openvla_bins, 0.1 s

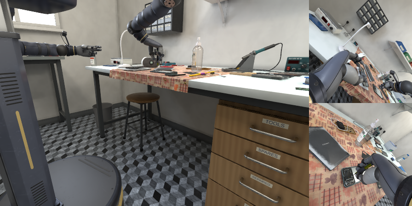R 17 -250 931, 14 94 31, 99 -17 4, 3, tips 16 37 124, 25 58 126, 6 52 124, -10 42 59, -21 40 53. L -382 -367 1049, 97 7 -23, -24 28 -93, 35, tips 15 -22 124, 24 -72 125, 6 -72 125, -10 -40 66, -22 -39 59. Base. Camera 856, 0 -96 -29

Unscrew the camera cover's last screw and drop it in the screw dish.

128 128 128 128 128 128 0 128 128 128 128 128 128 128 128 128 128 128 128 128 128 128 128 128 128 128 128 128 92 128 128 128 128 128 128 128 128 128 128 128 128 128 128 128 128 128 128
